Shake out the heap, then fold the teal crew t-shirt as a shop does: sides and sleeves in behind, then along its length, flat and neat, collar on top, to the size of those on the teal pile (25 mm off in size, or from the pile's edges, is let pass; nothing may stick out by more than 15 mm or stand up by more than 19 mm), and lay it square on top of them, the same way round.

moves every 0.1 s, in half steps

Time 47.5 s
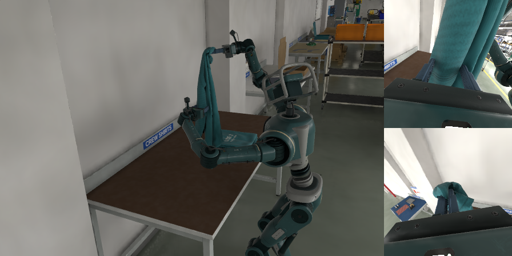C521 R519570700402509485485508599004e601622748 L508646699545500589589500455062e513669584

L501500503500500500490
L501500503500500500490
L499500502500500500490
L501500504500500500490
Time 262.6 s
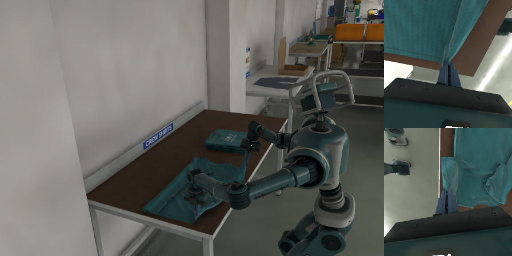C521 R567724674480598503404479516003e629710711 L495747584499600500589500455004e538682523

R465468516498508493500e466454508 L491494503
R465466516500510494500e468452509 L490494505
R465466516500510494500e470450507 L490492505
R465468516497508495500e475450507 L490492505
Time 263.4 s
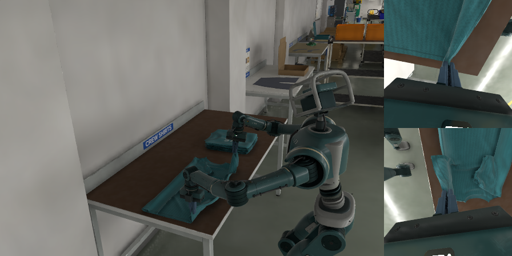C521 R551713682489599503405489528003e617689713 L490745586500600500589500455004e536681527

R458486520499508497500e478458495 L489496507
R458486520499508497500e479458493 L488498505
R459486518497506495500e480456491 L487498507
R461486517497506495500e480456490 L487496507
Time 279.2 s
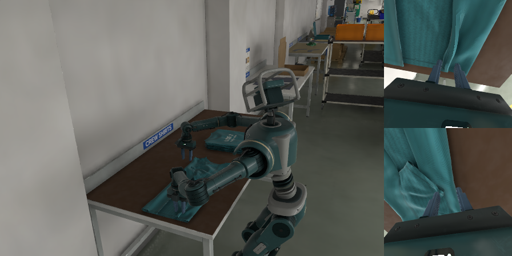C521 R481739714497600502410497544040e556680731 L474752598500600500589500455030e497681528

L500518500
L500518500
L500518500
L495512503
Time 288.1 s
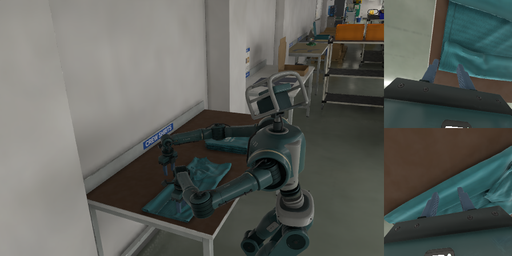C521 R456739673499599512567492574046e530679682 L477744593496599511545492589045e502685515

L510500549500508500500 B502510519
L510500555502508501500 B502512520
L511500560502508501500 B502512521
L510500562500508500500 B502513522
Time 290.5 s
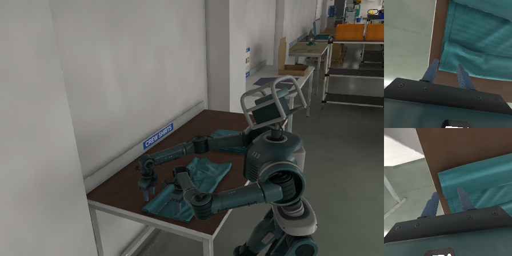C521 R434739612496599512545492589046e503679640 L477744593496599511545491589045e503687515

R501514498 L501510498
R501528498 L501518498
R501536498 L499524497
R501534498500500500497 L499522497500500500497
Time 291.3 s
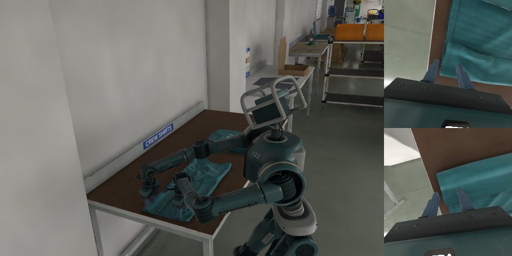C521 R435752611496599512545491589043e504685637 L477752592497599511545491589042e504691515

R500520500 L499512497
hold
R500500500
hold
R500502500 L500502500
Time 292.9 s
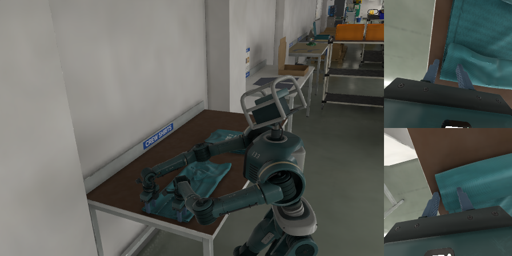C521 R435757611496599512545491589043e504688635 L477756592497599511545491589042e504693515

R500512500 L500510500
hold
hold
hold
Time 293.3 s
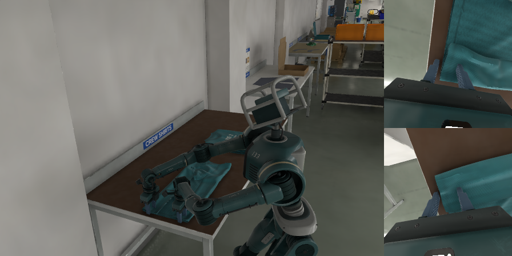C521 R435758611496599512545491589043e505689634 L477758592497599511545491589042e505693516

R500502500 L500504500
R500504500
L500504500
hold
hold
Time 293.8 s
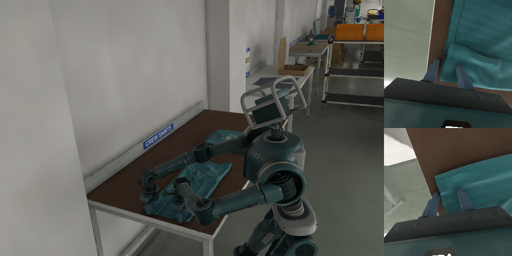C521 R435759611496599512545491589043e505689634 L477758592497599511545491589042e505694516

hold
R500504500 L500504500
R500506500 L500506500
hold
hold
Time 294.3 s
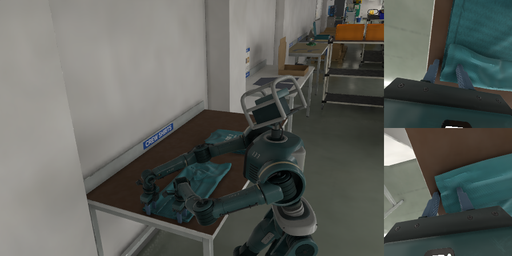C521 R435760611496599512545491589043e505689634 L477758592497599511545491589042e505694516

hold
R501504498
R501506498
R500506500
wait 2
R501506503500500500493 L501506503500500500494
R501506504500500500488 L503506505500500500489
R503506505 L504506508
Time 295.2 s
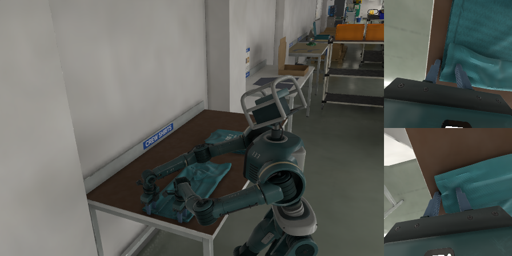C521 R435760611496599512545491589033e505689634 L477758593496599512545491589033e505694516

R503504505500500500490 L501504503500500500492
R502504507 L503504505
R503504505498500499495 L503506505500500500494
R503504505 L503504505
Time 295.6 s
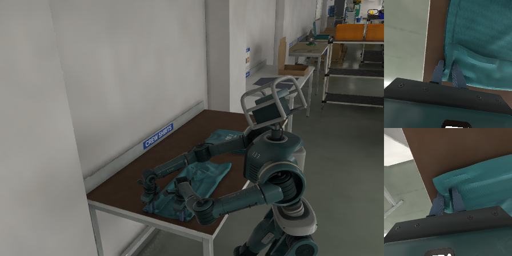C521 R436759612496599512545491589021e505689637 L477758594496599512545491589022e505694517

R502504507500500500492 L501504503497500501493
R503504509 L503504505
L501506504
R502506507 L501506503
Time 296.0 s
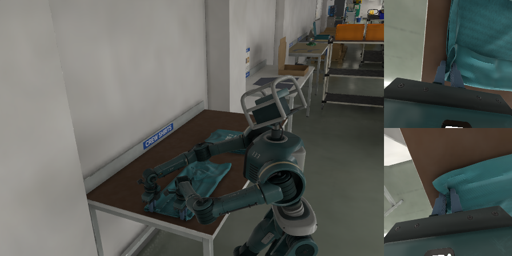C521 R436759613495599511545492589013e505689639 L478758595496599511545492589013e505694518

hold
hold
R501504504501500498495 L501506503501500498495
hold
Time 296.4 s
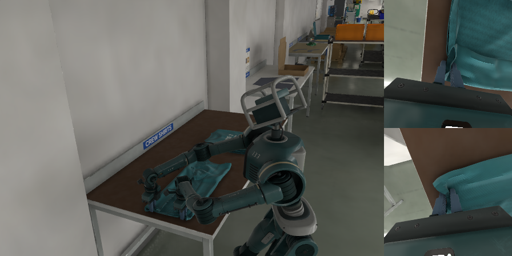C521 R436759613496599511545492589010e505689639 L478758595496599511545491589010e505694518

R501506504 L501506503500500500500
hold
hold
R501506504500502500495
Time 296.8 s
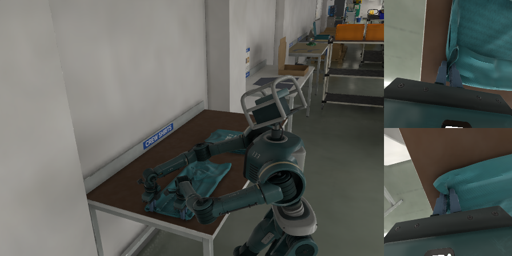C521 R437759613496599511545492589010e505689639 L478758595496599512545491589009e505694518

R500506506500502500495
L501506503
hold
hold
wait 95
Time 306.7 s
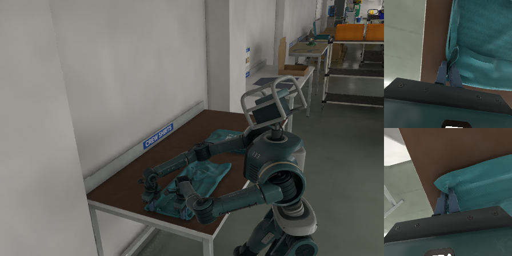C521 R436759613496599511545492589006e505689640 L478758595496599511545492589009e505694518

R502498507 L501498503
R503488509 L503490505
R502482507501500498490 L501484504
R501480503 L501480503
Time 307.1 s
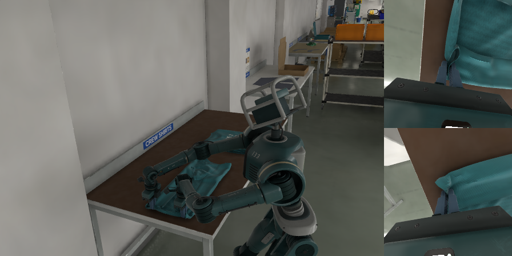C521 R437757615496599511545492589005e505688642 L479756596496599511545492589008e504693518

R501480503 L501480503
R501478504 L501480503
R503472509499500502500 L504476508497500501500
R507468513497500503500 L507470513
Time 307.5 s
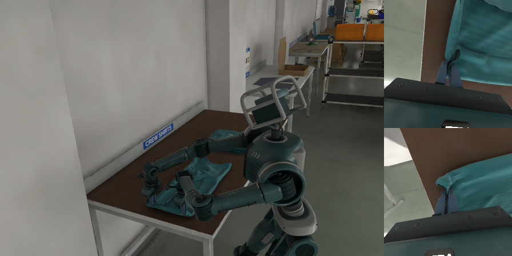C521 R437751616495599511545492589005e505686645 L479751597496599510545493589008e504691519

R508466515495500503500 L507466517497500503500
R508466515495500503500 L507464517497500503500
R508464515497500503500 L508464515497500503500
R509466518497500503500 L508464515495500503500
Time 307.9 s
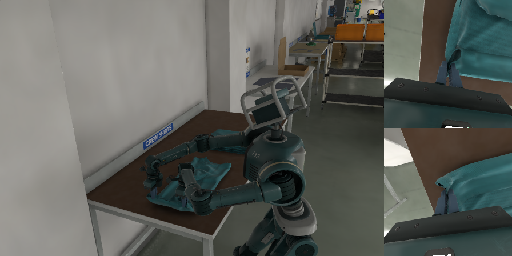C521 R439745619493599508545495589005e506683654 L481744600494599509545495589008e503687522

R510466516 L508466515495500503500
R508466515495500503500 L506466514497500503500
R506464514495498503500 L508466515497500503500
R509466518 L510466516
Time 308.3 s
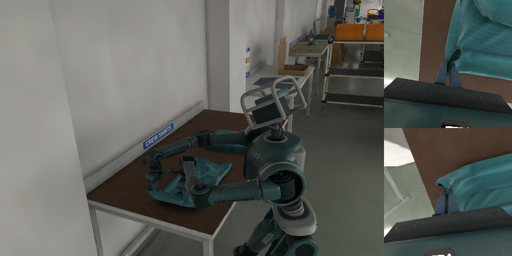C521 R440737622491599505545499589005e508680661 L482737603491599506545499589008e502682526

R512466521497500501500 L510464520497500501500
R513466525 L511464524498500499500
R514464529 L512466529
R514466529501500498500 L514466528
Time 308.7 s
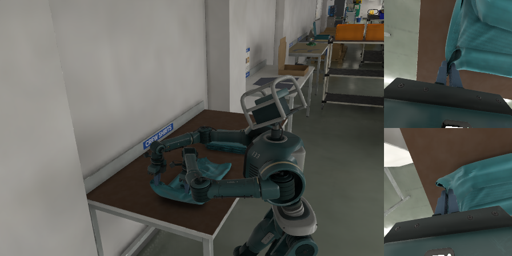C521 R444729628490599504545500589005e510677668 L485728609491600504545500589008e502678531

R514466528 L512466527
R514464528 L514464528
R514466528 L514466528
R514466528499500497500 L512466527499500497500
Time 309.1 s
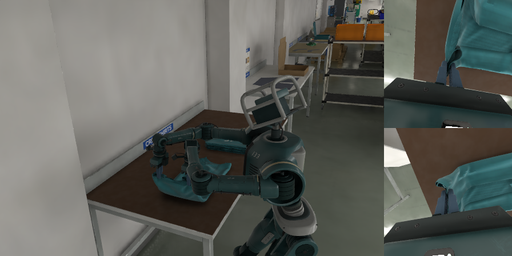C521 R447721634491600504545500589005e513674674 L488721614491600504545500589008e503674537

R514466528 L512466527
R512468527 L513466525
R508480515 L508480515
R503492505 L505494506
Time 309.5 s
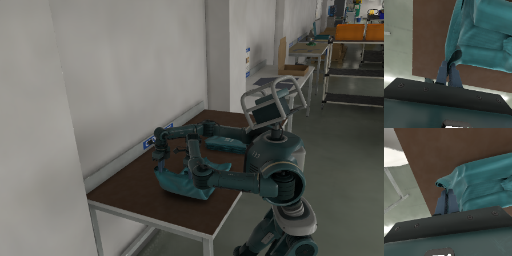C521 R449716638492600504545500589005e515672678 L490715619492600504545500589008e504670542

L500500500
hold
hold
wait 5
R502498501490498505500 L500498500
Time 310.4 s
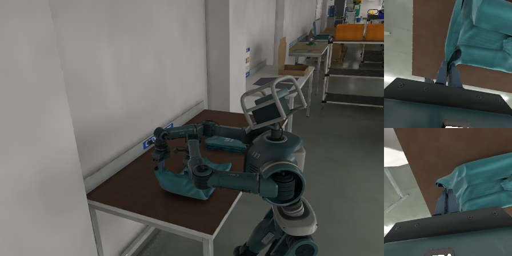C521 R449716638492600504545500589005e515672677 L490715619492600504545500589008e504670542

R501496503480498510500 L500496500
R503496505475500513500 L501494503
R501496503475500513500 L501494503
R501496503475498513500
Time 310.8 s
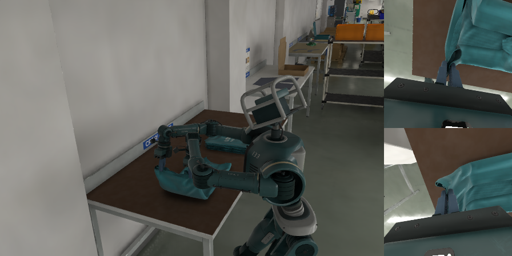C521 R449715639484598488544518588005e521675685 L490714619492600504545500589008e504670543

R501496503475498513500 L500496500
R501494503475498513500 L499496502
R501494503475498513500 L501494503
R501494503475498513500
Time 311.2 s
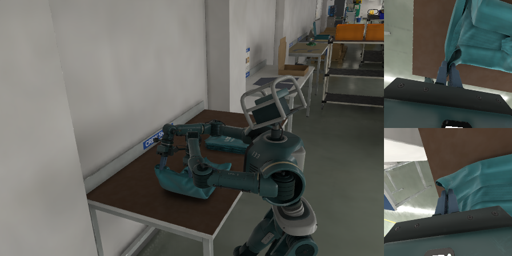C521 R449714639475592470540538584004e527678692 L490713619492600504545500589008e504669543

R501494503476498511500 L502496501
R501496503485498508500
R501500503495500503500 L500498500
R500500500
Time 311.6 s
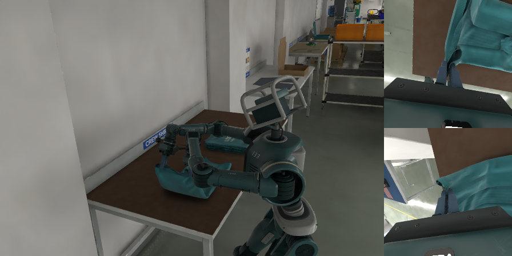C521 R450713640470587460537549579004e532680695 L490713619492600504545500589008e504669543

hold
hold
B499499500
B498496500
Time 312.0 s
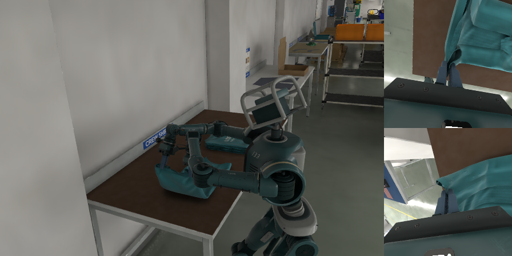C521 R450713640470587460537549579004e532680695 L491713619492600504545500589008e504669543

B496491500
B493486500
B491481500
B489477500
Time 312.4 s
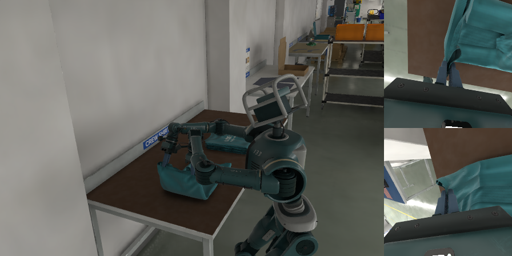C521 R453713646470587460537549579004e535680701 L494713626492600504545500589008e507669549

B487473500
B485470499
B484467499
B483465500
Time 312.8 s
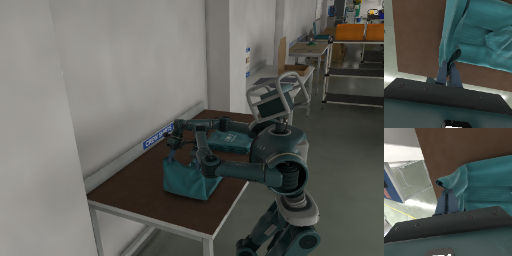C521 R460713660470587460537549579004e541680713 L500713639492600504545500589008e513669561

B482464500
B482463500
B482462500
B482462500
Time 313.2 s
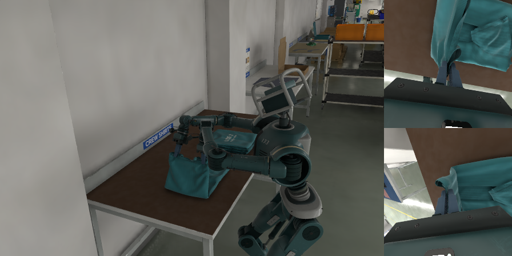C521 R468713676470587460537549579004e549680729 L508713655492600504545500589008e521669577

B482463500
B483465500
B484467499
B485470499
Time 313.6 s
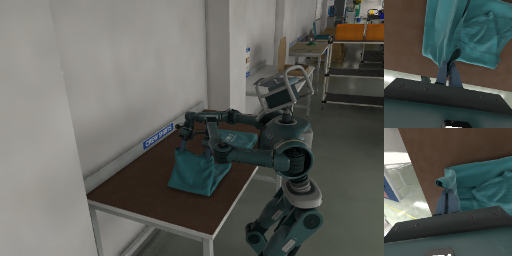C521 R474713689470587460537549579004e557680744 L515713668492600504545500589008e529669592

B487473500
B488477500
B491481500
B493485500
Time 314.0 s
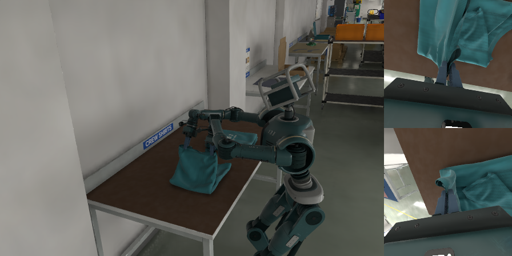C521 R480713700470587460537549579004e562680754 L521713679492600504545500589008e534669602

B495490500
B497495500
hold
hold
